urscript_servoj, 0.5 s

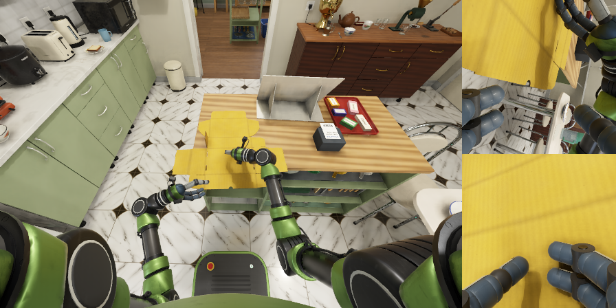R joints -11 6 98 56 -62 85, 619 -10 26, 58 29 -76, 1 -94 -34, 15, tips 0 -17 146, 12 16 146, -12 14 144. L joints 26 -18 108 108 -91 90, 410 121 66, 38 -85 -37, 15 -34 93, 58, tips 0 38 146, 12 -37 147, -12 -37 147. Torso joints 590. Base. Head 0 54. Camera 100 1 746, 58 0 -81, 0 -100 0
servoj([-0.1912, 0.1103, 1.7106, 0.9711, -1.0754, 1.4806]) # right
rq_move(224) # right
set_thumb([0.000, -0.017, 0.146]) # right
set_index([0.012, 0.016, 0.146]) # right
set_middle([-0.012, 0.014, 0.144]) # right
servoj([0.4457, -0.3164, 1.8800, 1.8868, -1.5960, 1.5659]) # left
rq_move(137) # left
set_thumb([0.000, 0.038, 0.146]) # left
set_index([0.012, -0.037, 0.147]) # left
set_middle([-0.012, -0.037, 0.147]) # left
set_torso([0.590])
set_base([0.000, 0.000, 0.0000])
set_head([0.0010, 0.9490])

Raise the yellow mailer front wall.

servoj([-0.1904, 0.1068, 1.6776, 0.9829, -1.0643, 1.4589]) # right
rq_move(186) # right
set_index([0.012, 0.015, 0.146]) # right
set_middle([-0.012, 0.052, 0.150]) # right
servoj([0.2992, -0.2742, 1.6894, 1.9796, -1.4557, 1.3580]) # left
rq_move(136) # left
set_thumb([0.000, 0.039, 0.146]) # left
set_middle([-0.012, -0.038, 0.147]) # left
set_torso([0.589])
set_base([0.000, 0.000, -0.0003])
